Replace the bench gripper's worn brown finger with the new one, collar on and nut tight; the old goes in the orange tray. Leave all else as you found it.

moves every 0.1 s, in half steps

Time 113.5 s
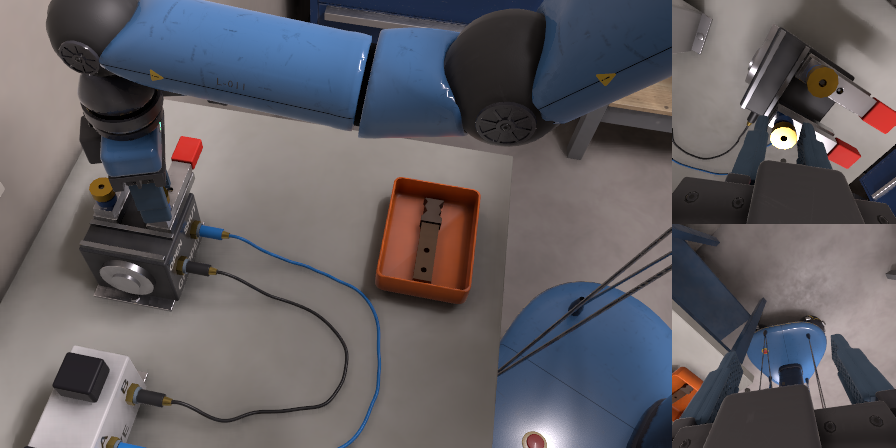C557 R545635456500600500562500579094e617600431 L454650361500600500486500599033e533589344

L500500500500392500500
L500498500500392500500
L502498499500392500500
L500498500500392500500
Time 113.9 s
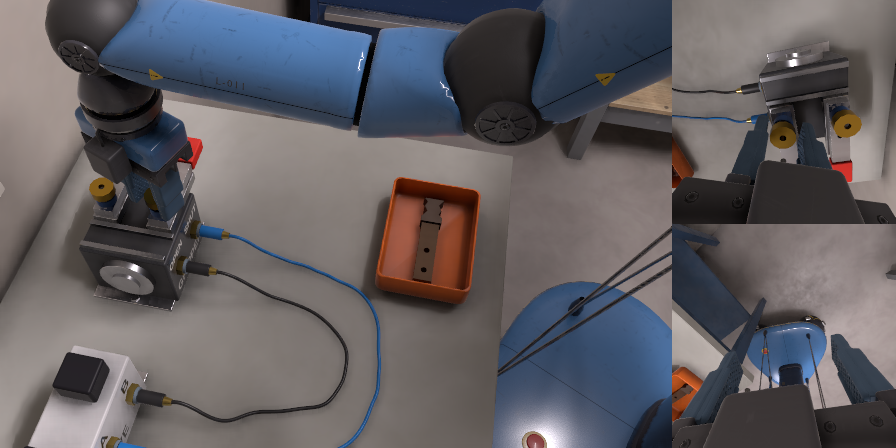C557 R545635456500600500562500579094e617600431 L454650361500600500411500547033e533589344

L500500500500392500500
L500500500500392500500
L502500499500392500500
L502500499500392500500
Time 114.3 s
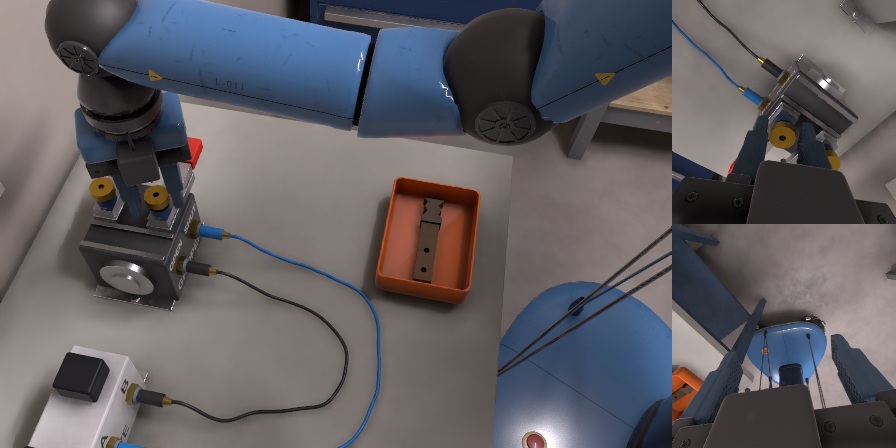C557 R545635456500600500562500579094e617600431 L454650361500600500403500475033e532589344

L500500500500392500500
L500498500500392500500
L500498500500400500500
L500500500500440500500
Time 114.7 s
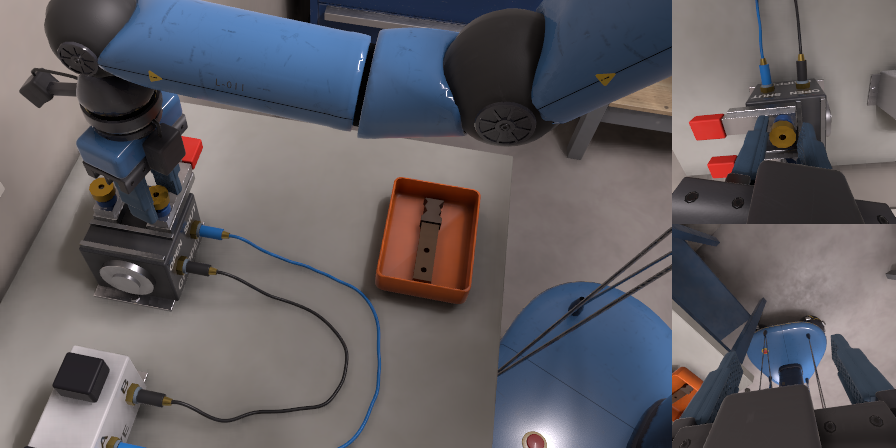C557 R545635456500600500562500579094e617600431 L454650361500600500456501410033e532589344

L500500500498480501500
hold
L502500499500500500467
hold
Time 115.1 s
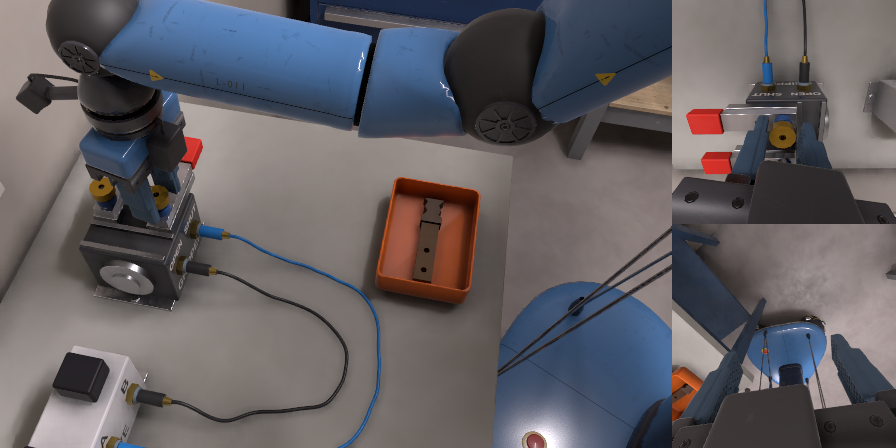C557 R545635456500600500562500579094e617600431 L454650361500600500460500408033e533589344

hold
L500498500
hold
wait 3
L500498500500548500500
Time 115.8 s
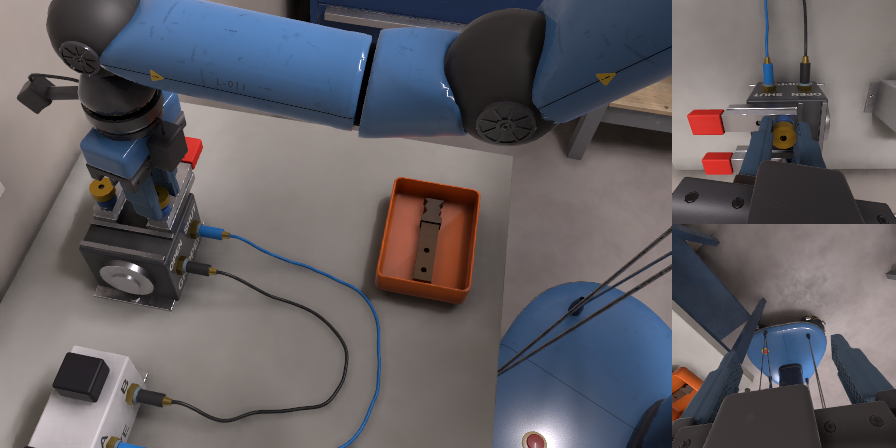C557 R545635456500600500562500579094e617600431 L455650361500600500460500409024e533589344

L500498500500594500500
L499498498500606500500
L499498498500608500500
L499498498500608500500
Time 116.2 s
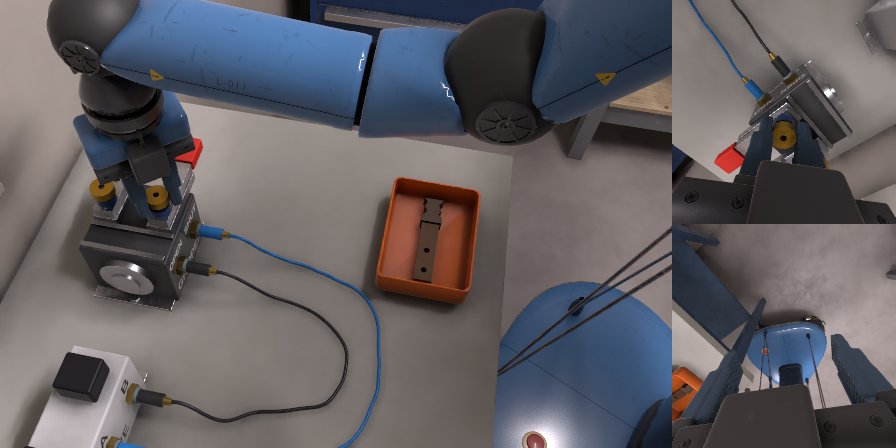C557 R545635456500600500562500579094e617600431 L455650361500600500407500463024e533589344

L499498498500608500500
L499498498500608500500
L499498498500608500500
L499498498500608500500
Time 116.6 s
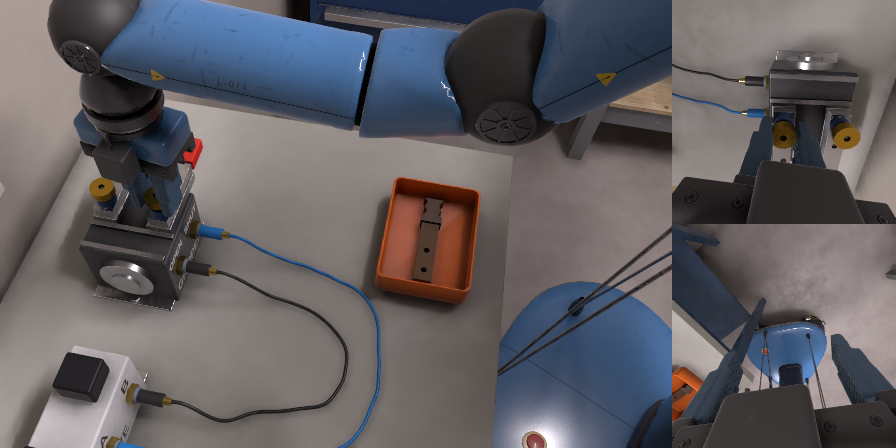C557 R545635456500600500562500579094e617600431 L455650361500600500410500545024e533589344

L499498498500608500500
L499498498500608500500
L499498498500608500500
L499498498500608500500
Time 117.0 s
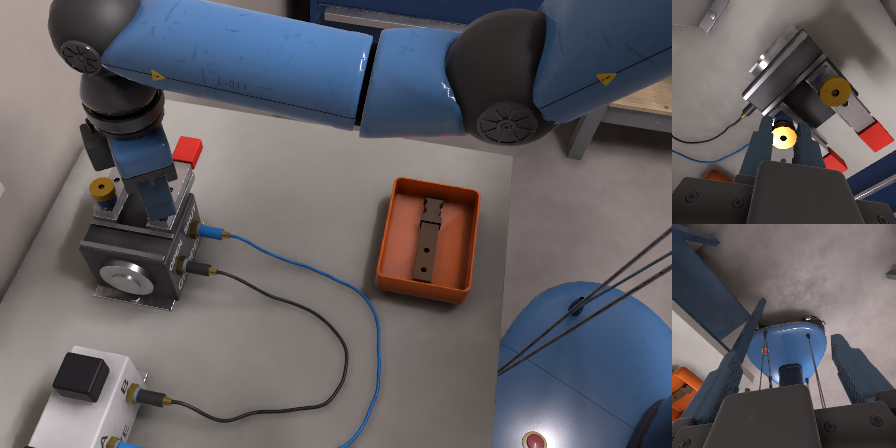C557 R545635456500600500562500579094e617600431 L455650361500600500473500596024e533589344

L499498498500608500500
L499498498500608500500
L499498498500608500500
L499498498500608500500
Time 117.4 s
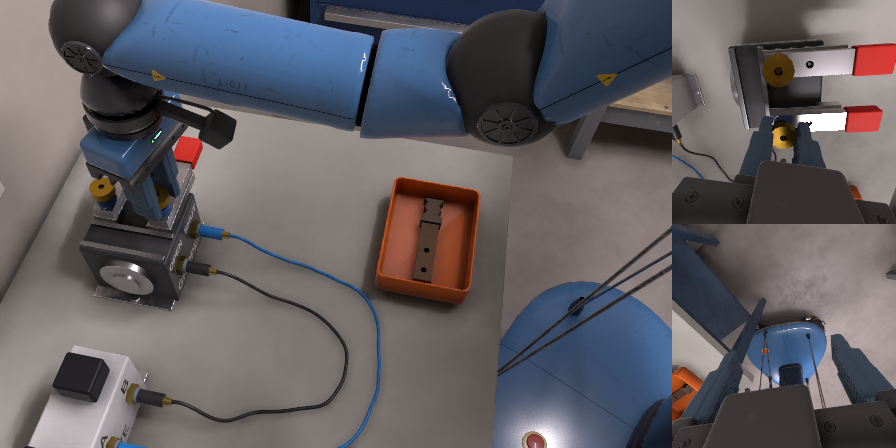C557 R545635456500600500562500579094e617600431 L455651361500600500554500584024e533589344

L499498498500608500500
L499498498500608500500
L499498498500608500500
L500496500500608500500
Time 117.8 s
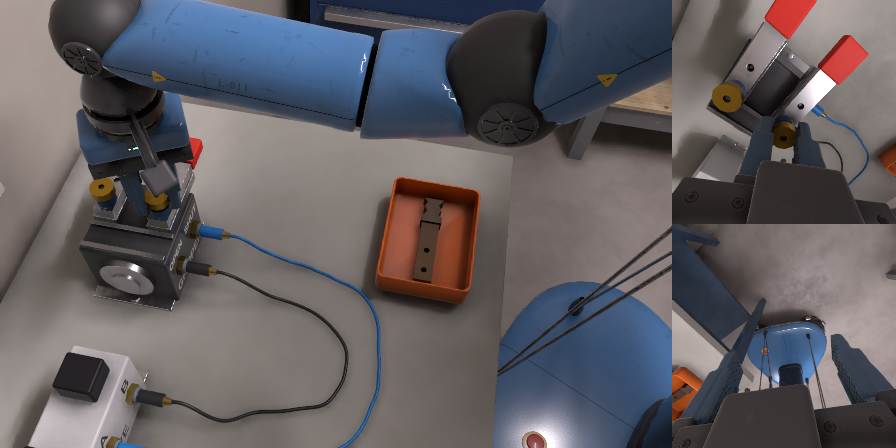C557 R545635456500600500562500579094e617600431 L455651361500600500596500527024e533589344

L500496500500608500500
L499496498500608500500
L499496498500608500500
L499496498500608500500
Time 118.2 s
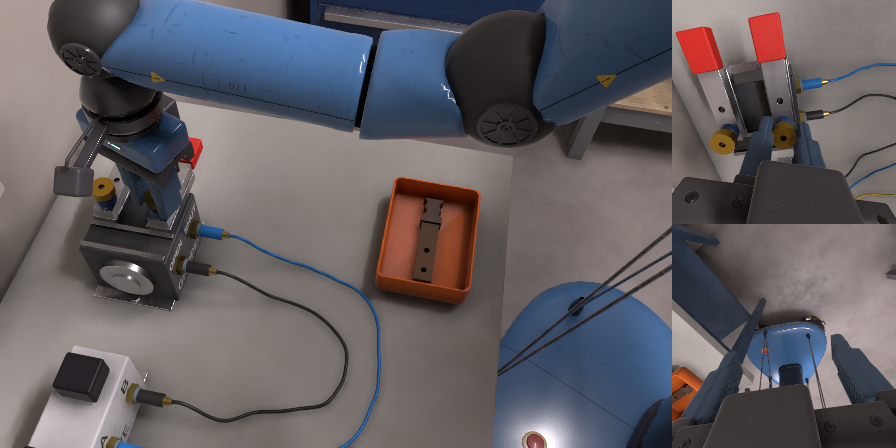C557 R545635456500600500562500579094e617600431 L455651361500600500578500438024e533589344

L499496498500608500500
L499496498500608500500
L500496500500600500515
L500496500500562500509
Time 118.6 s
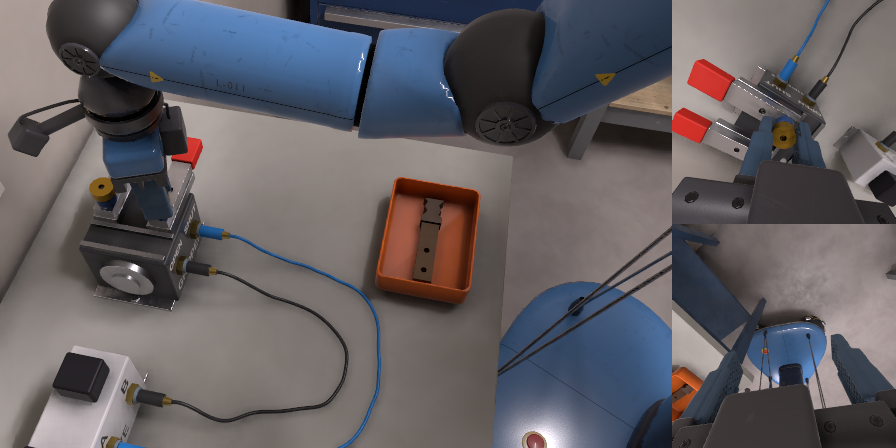C557 R545635456500600500562500579094e617600431 L455651361500600500509500400024e533589344

hold
hold
L502500499500492500500
L502502499500454500500
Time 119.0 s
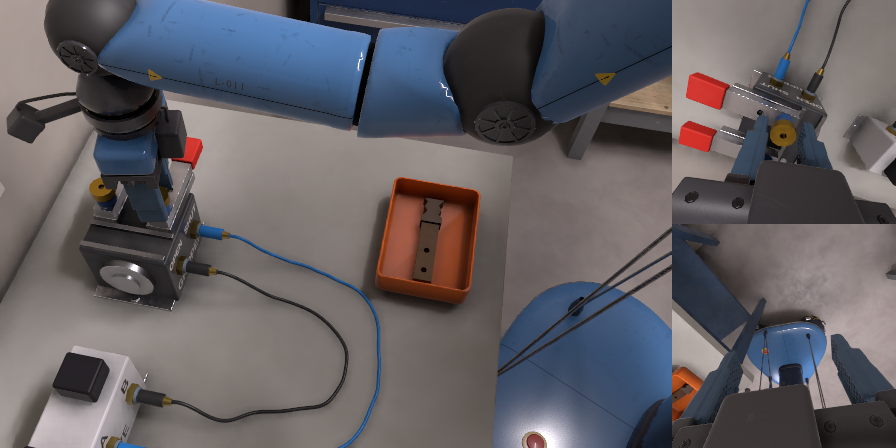C557 R545635456500600500562500579094e617600431 L454650361500600500502500400033e532589344

L502500499500412500500
L500500500500394500500
L500500500500392500500
L502500499500392500500
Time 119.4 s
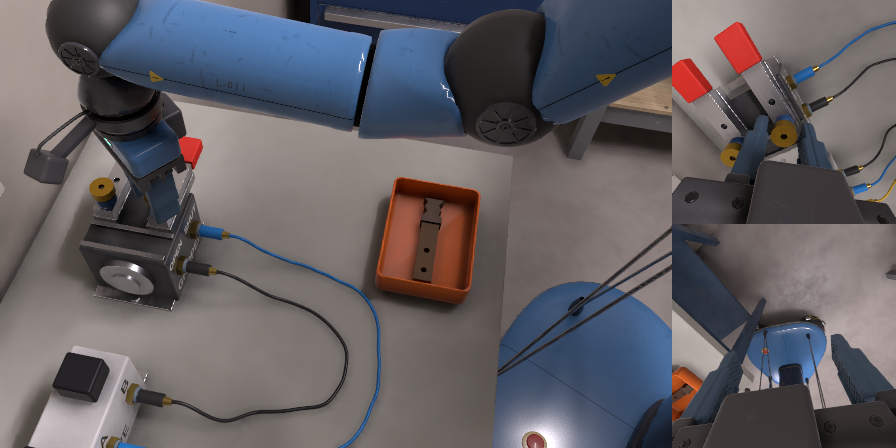C557 R545635456500600500562500579094e617600431 L454650361500600500570500428033e533589344

L502500499500392500500
L500498500500392500500
L500498500500392500500
L500498500499392498500
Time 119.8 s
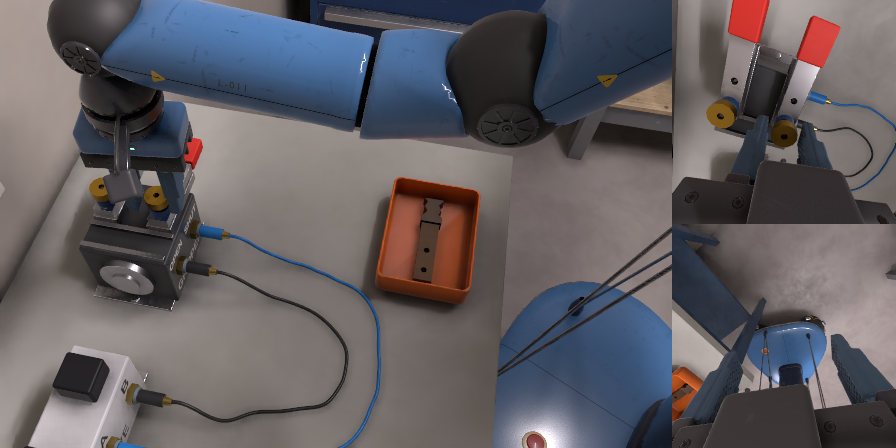C557 R545635456500600500562500579094e617600431 L454650361499600500600500504033e533589344

L500500500499392498500
L500500500500392500500
L503500501500392500500
L502498499500392500500
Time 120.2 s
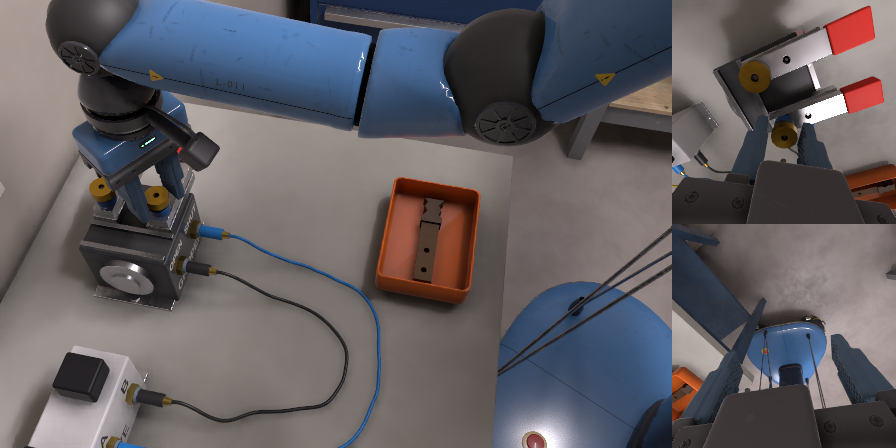C557 R545635456500600500562500579094e617600431 L454650361500600500564500577033e533589344

L500498500500392500500
L500500500500392500500
L500500500500392500500
L500500500500392500500
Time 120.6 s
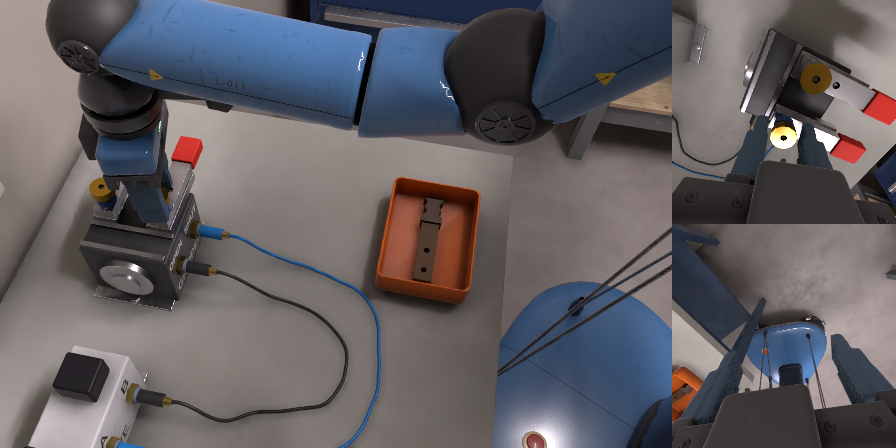C557 R545635456500600500562500579094e617600431 L454650361500600500486500599033e532589344

L500500500500392500500
L502498499500392500500
L502498499500394500500
L500500500500392500500
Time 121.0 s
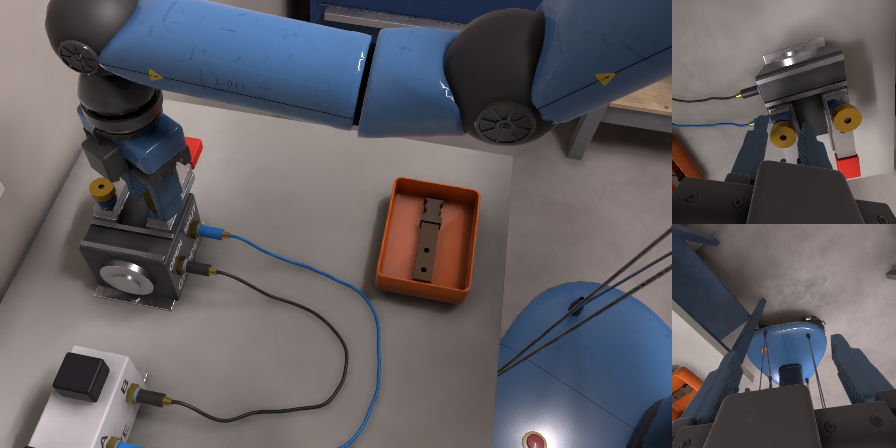C557 R545635456500600500562500579094e617600431 L454650361500600500417500556033e532589344

L500500500500392500500
L500498500500392500500
L500498500500392500500
L500500500500392500500
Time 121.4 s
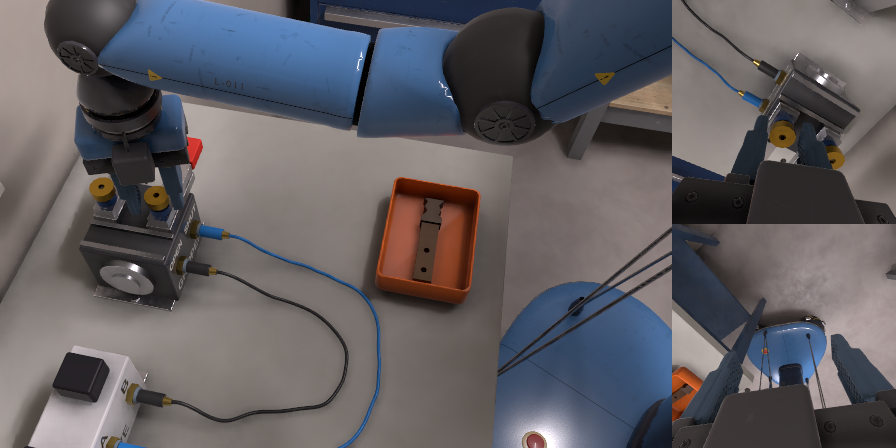C557 R545635456500600500562500579094e617600431 L454650361501600500401501486033e532589344

L502500499500392500500
L502498499498392501500
L500498500498400501500
L500500500500438500500
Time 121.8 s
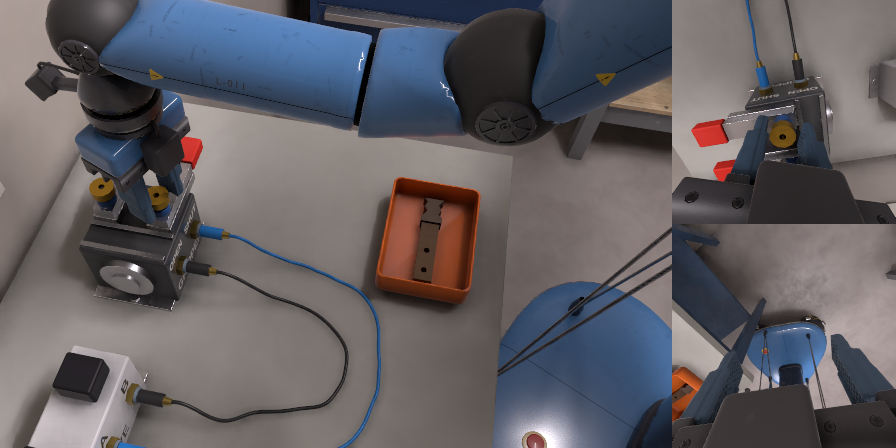C557 R545635456500600500562500579094e617600431 L454650361500600500451500413033e532589344

hold
hold
L500500500500500500467
hold
hold
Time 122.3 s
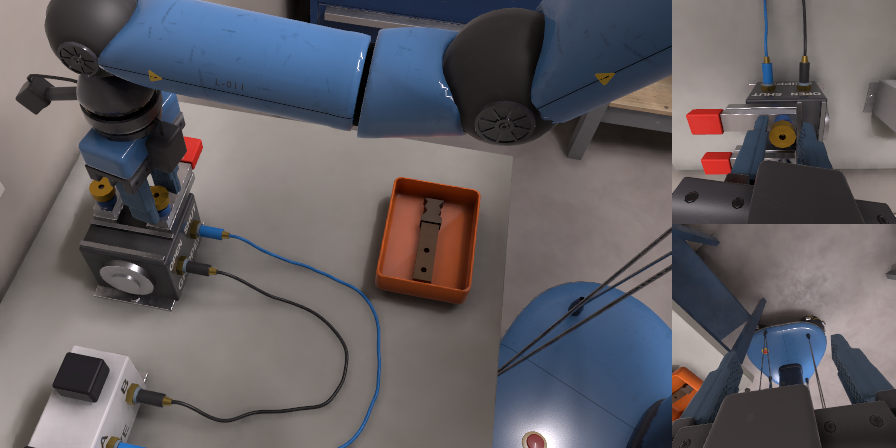C557 R545635456500600500562500579094e617600431 L454650361500600500459500409033e532589344

hold
hold
hold
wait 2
L502498499501546502500
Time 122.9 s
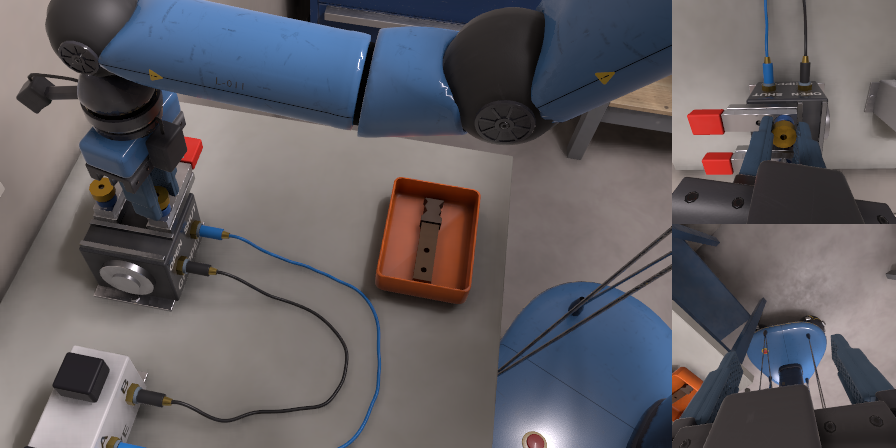C557 R545635456500600500562500579094e617600431 L454650361500600500459500409024e532589344

L502498499501594502500
L501498497500608500500
L501498497500608500500
L499498498500606500500
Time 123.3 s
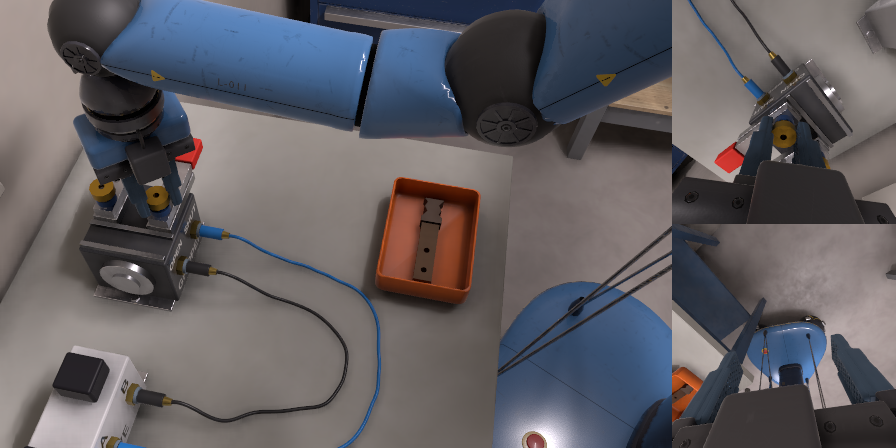C557 R545635456500600500562500579094e617600431 L454650361500600500407500463024e533589344

L499498498500608500500
L499498498500608500500
L499498498500608500500
L499498498500608500500
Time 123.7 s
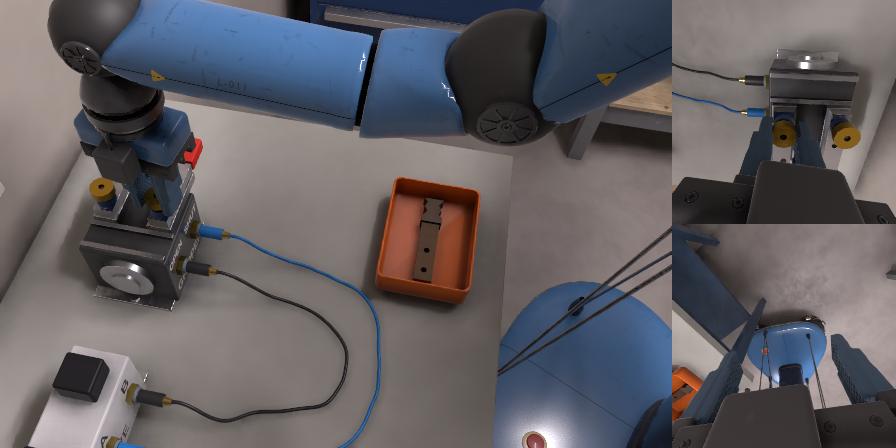C557 R545635456500600500562500579094e617600431 L455650361500600500406500535024e533589344

L499498498500608500500
L499498498500608500500
L499498498500608500500
L499498498500608500500
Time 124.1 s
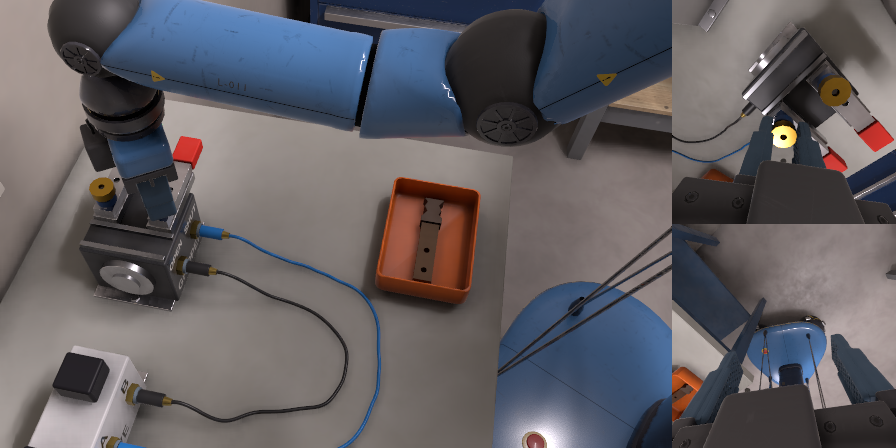C557 R545635456500600500562500579094e617600431 L455651361500600500473500596024e533589344

L499498498500608500500
L497498499500608500500
L497498499500608500500
L497498499501608502500
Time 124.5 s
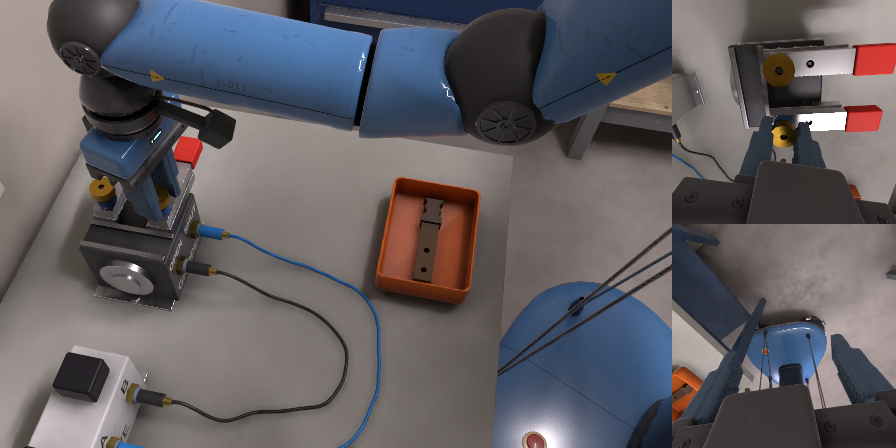C557 R545635456500600500562500579094e617600431 L455651361500600500553500585024e532589344

L497498499501608502500
L498496501500610500500
L498496501500608500500
L500496500501608502500
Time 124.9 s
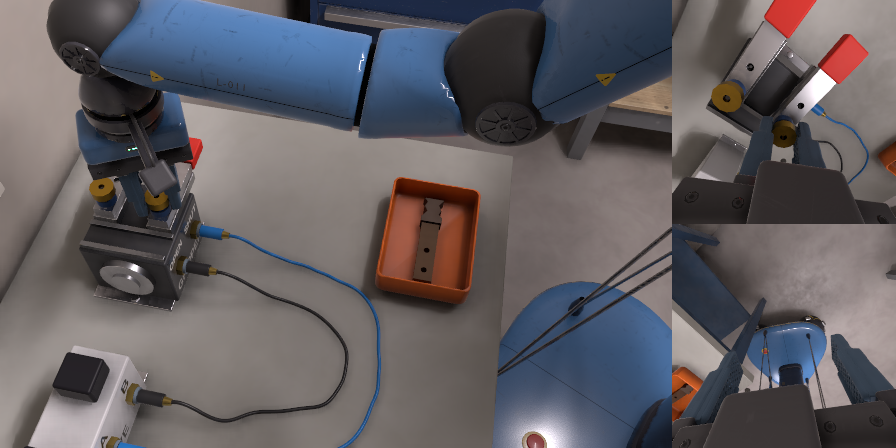C557 R545635456500600500562500579094e617600431 L455651361500600500599500517024e533589344

L500496500501608502500
L500496500500608500500
L500496500500608500500
L500496500500608500500
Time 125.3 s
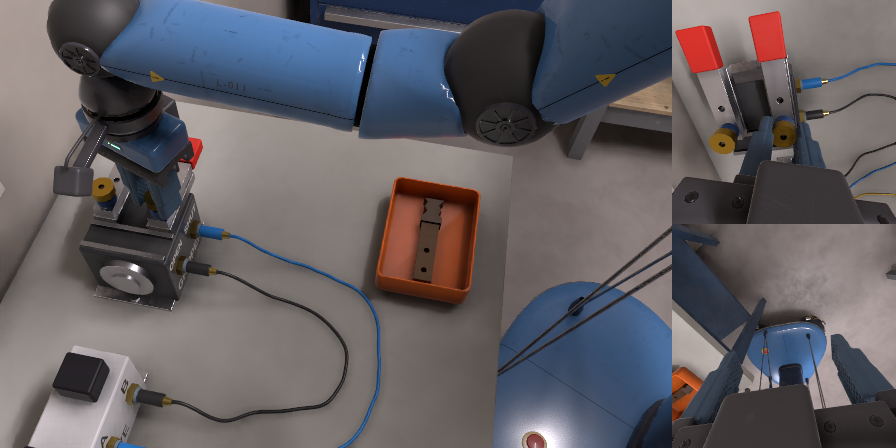C557 R545635456500600500562500579094e617600431 L454651361500600500579500438024e533589344

L500496500500608500500
L500496500500608500500
L500496500500600500515
L500496500500562500509
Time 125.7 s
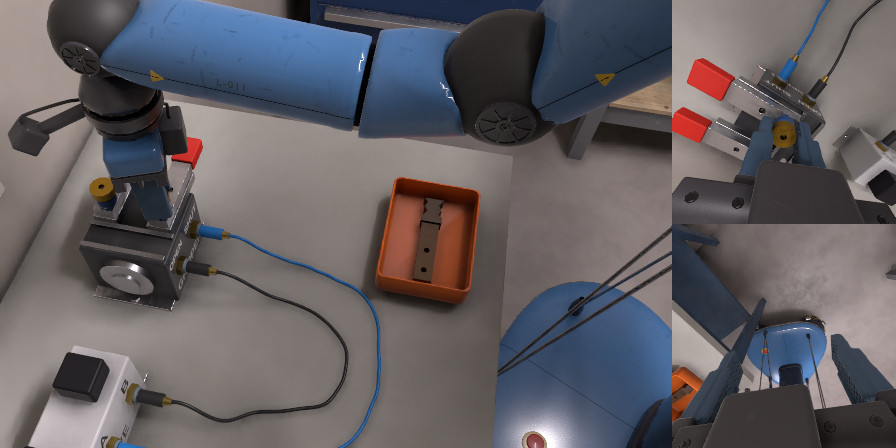C557 R545635456500600500562500579094e617600431 L454651361500600500509500400024e533589344

L500496500500522500500
hold
L504500498500492500500
L502502499500452500500
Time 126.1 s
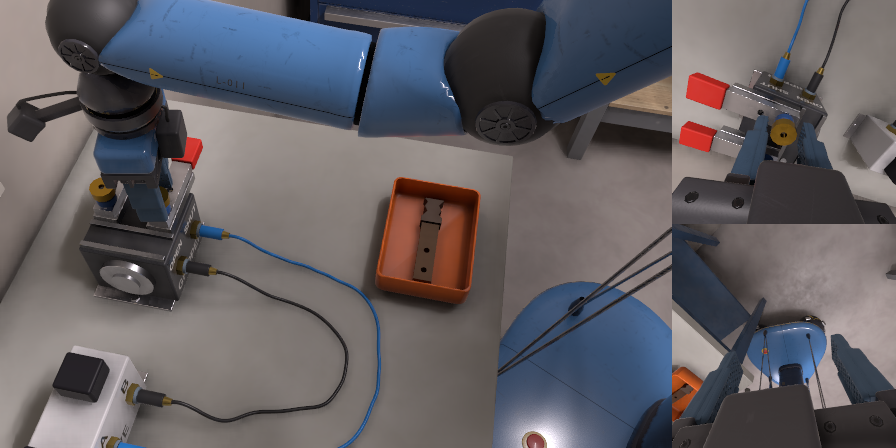C557 R545635456500600500562500579094e617600431 L454650361500600500502500400033e533589344

L502502499500412500500
L500500500500396500500
L502500499500392500500
L502498499500390500500
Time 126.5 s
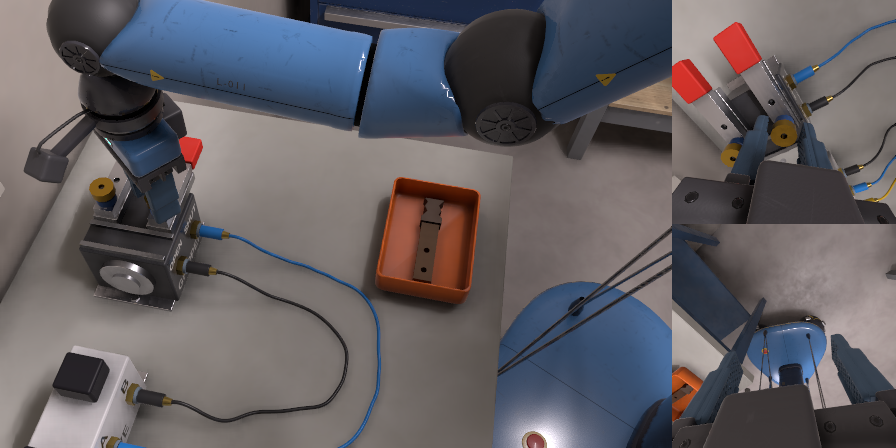C557 R545635456500600500562500579094e617600431 L454650361500600500569500428033e533589344

L502498499500392500500
L500498500500392500500
L500500500500392500500
L500500500500392500500
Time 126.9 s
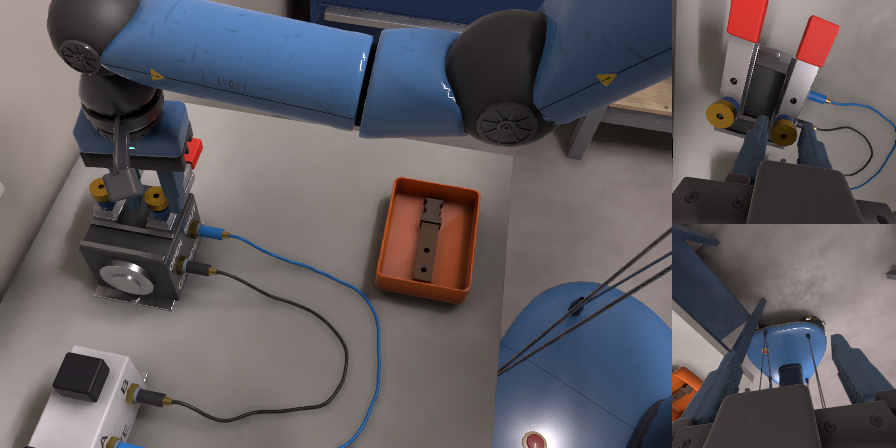C557 R545635456500600500562500579094e617600431 L454650361500600500600500504033e533589344

L500500500500392500500
L500498500500392500500
L500498500500392500500
L500500500500392500500
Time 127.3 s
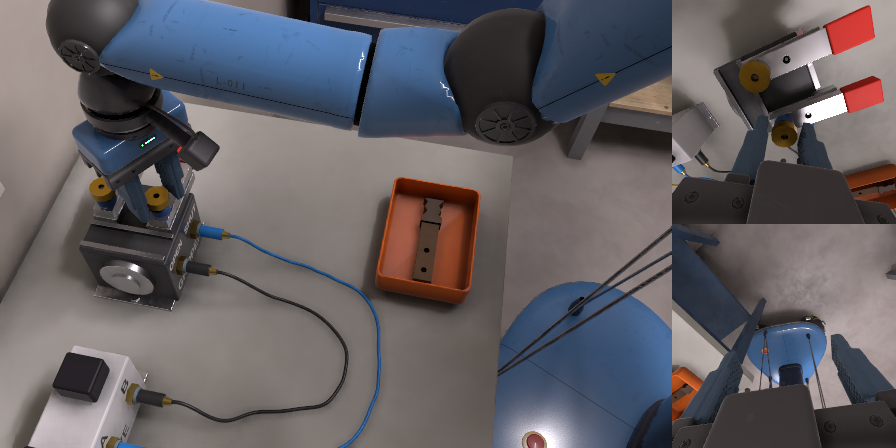C557 R545635456500600500562500579094e617600431 L454650361500600500564500577033e533589344

L502500499500392500500
L502500499500392500500
L500500500500392500500
L500498500501392502500
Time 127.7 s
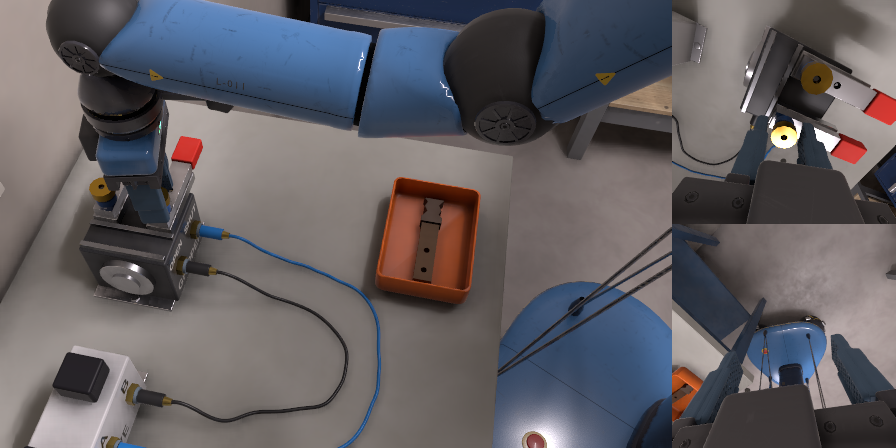C557 R545635456500600500562500579094e617600431 L454650361500600500496500600033e532589344

L500498500501392502500
L502500499502392499500
L500498500502394499500
L500500500500392500500
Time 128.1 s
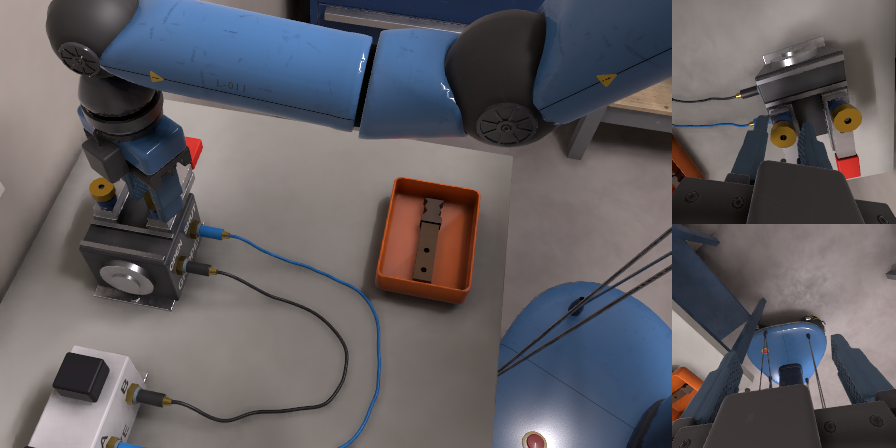C557 R545635456500600500562500579094e617600431 L454650361500600500417500556033e533589344

L500500500500392500500
L503500501500392500500
L502498499500392500500
L500498500500392500500
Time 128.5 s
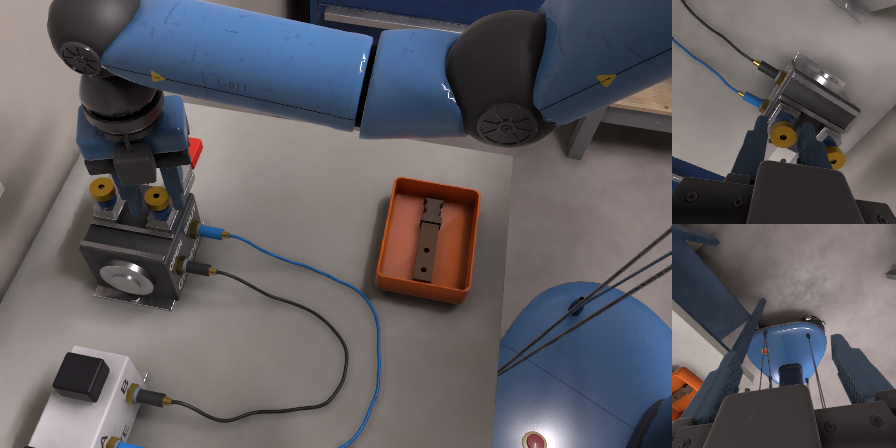C557 R545635456500600500562500579094e617600431 L455650361500600500403500476033e533589344

L500498500500392500500
L500500500500392500500
L500500500500400500500
L500500500500438500500
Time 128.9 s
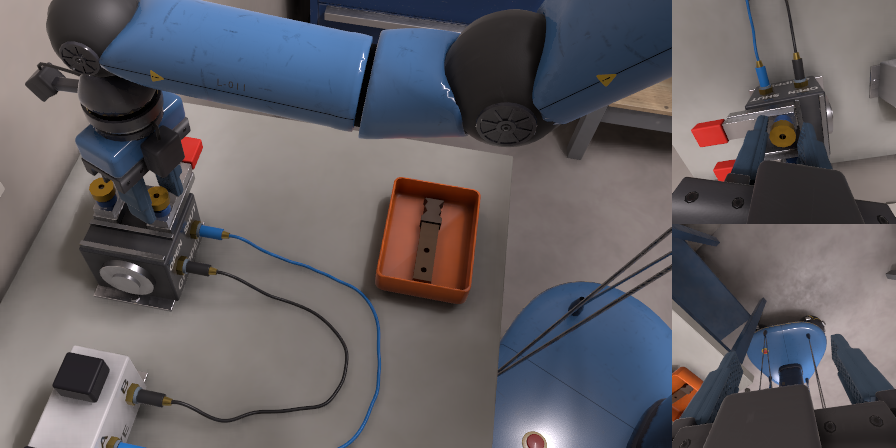C557 R545635456500600500562500579094e617600431 L454650361500600500451500413033e533589344

L500500500500480500500
hold
L502498499500500500467
hold
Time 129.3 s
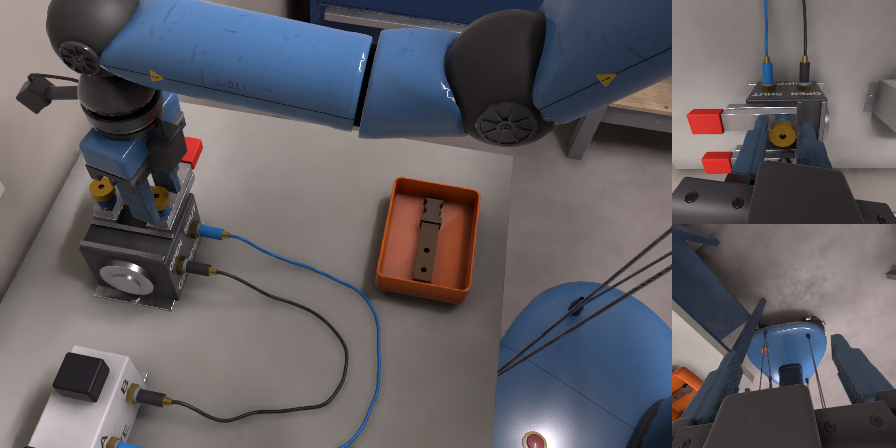C557 R545635456500600500562500579094e617600431 L454650361500600500460500409033e533589344

hold
hold
hold
hold
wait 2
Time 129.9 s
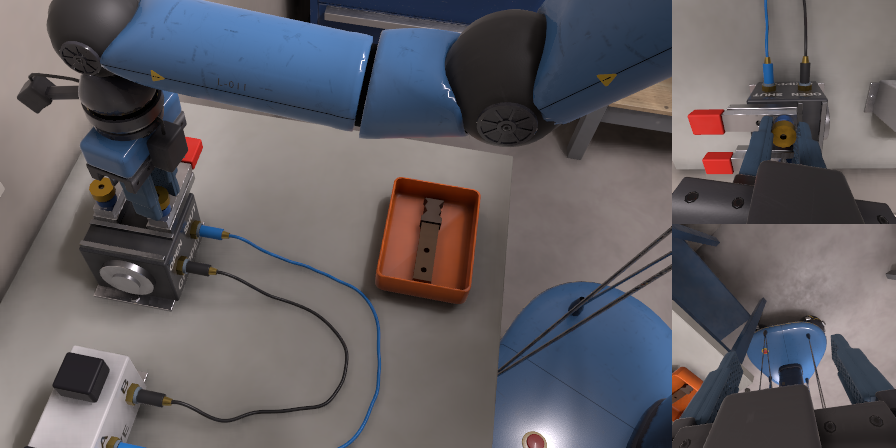C557 R545635456500600500562500579094e617600431 L455650361500600500459500409025e533589344

L500500500500546500500
L500500500500594500500
L500500500500608500500
L499500498500608500500
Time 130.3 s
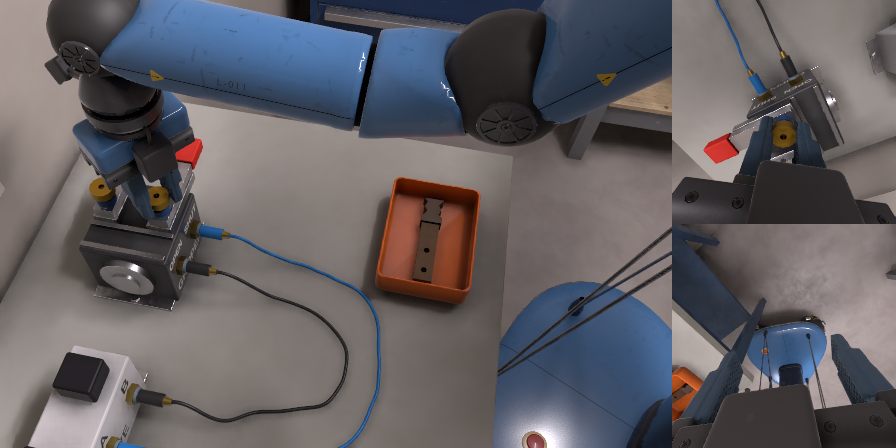C557 R545635456500600500562500579094e617600431 L455650361500600500423500436025e533589344

L499500498500608500500
L499500498500608500500
L500500500500608500500
L500500500501608502500
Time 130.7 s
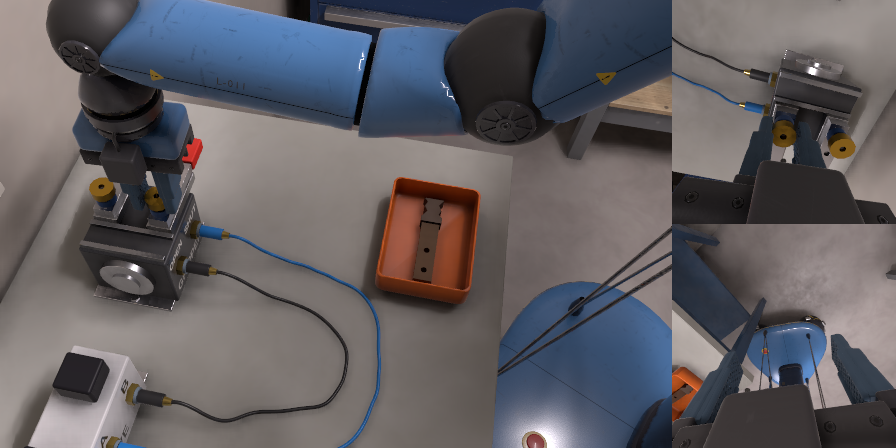C557 R545635456500600500562500579094e617600431 L455650361500600500401500515025e532589344

L500500500501608502500
L500498500500608500500
L500498500500608500500
L500498500500608500500
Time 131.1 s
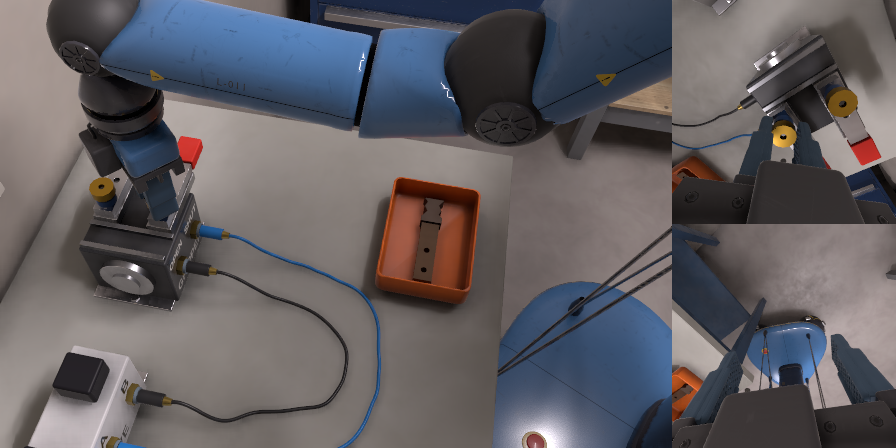C557 R545635456500600500562500579094e617600431 L454650361500600500453500589025e533589344

L499498498500608500500
L499498498500608500500
L499498498500608500500
L500498500500608500500
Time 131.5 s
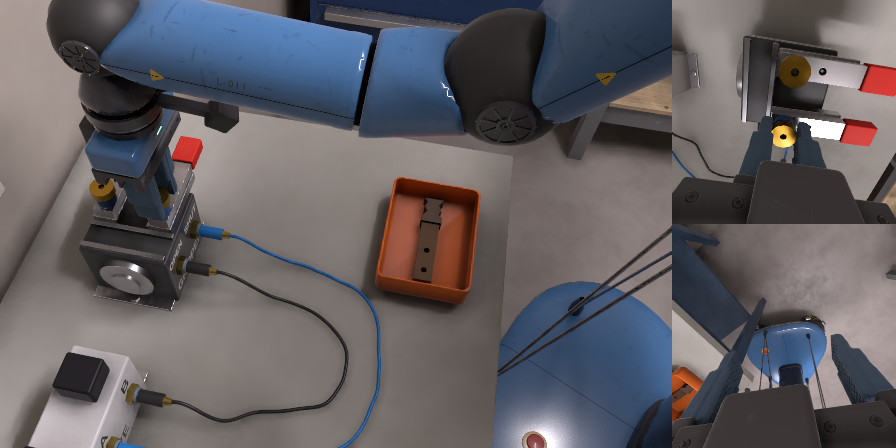C557 R545635456500600500562500579094e617600431 L454650361500600500525500597025e533589344

L500498500500608500500
L500498500500608500500
L499498498500608500500
L499498498500608500500
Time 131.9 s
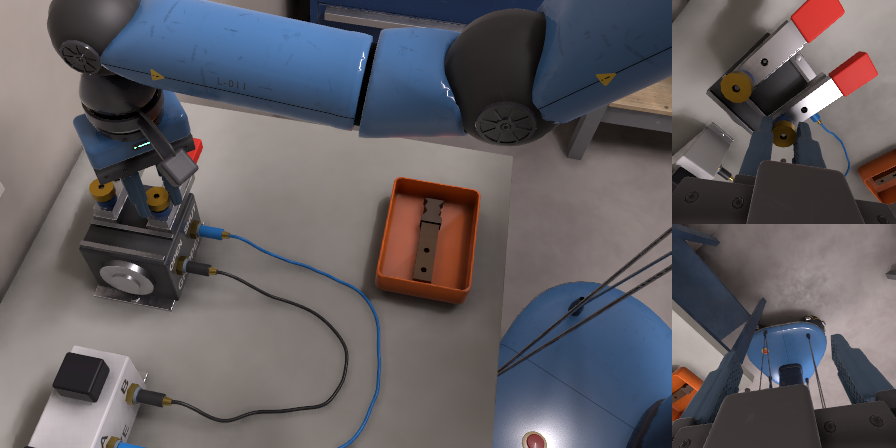C557 R545635456500600500562500579094e617600431 L455650361500600500593500537025e533589344

L499498498500608500500
L499498498500608500500
L499498498500608500500
L499498498500608500500
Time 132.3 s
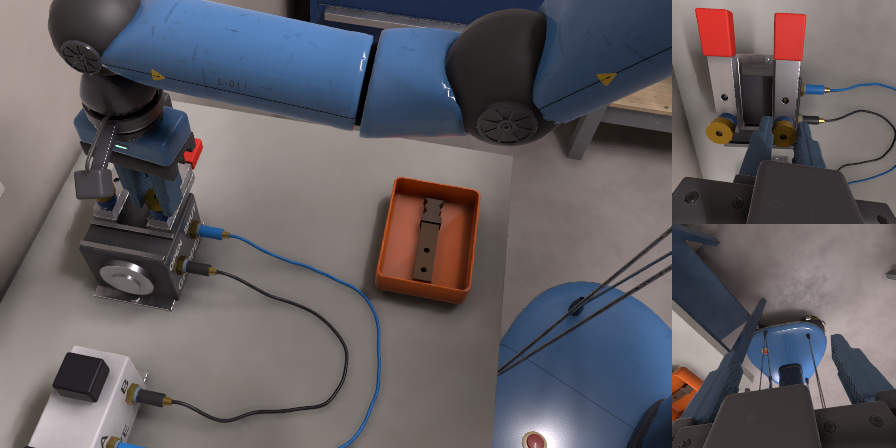C557 R545635456500600500562500579094e617600431 L455650361500600500590500456025e533589344

L499498498500608500500
L499498498500608500500
L499498498500608500500
L499498498500602500514
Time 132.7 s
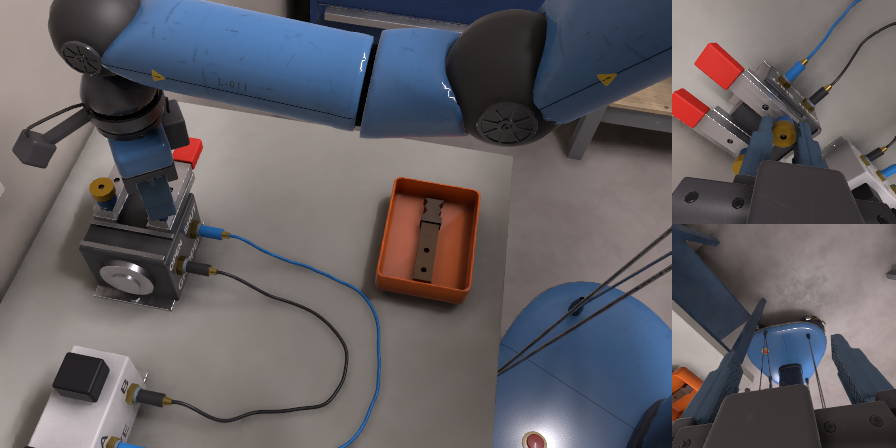C557 R545635456500600500562500579094e617600431 L455650361500600500528500404025e533589344

L499498498500562500508
L499498498500520500500
hold
L500500500500492500500
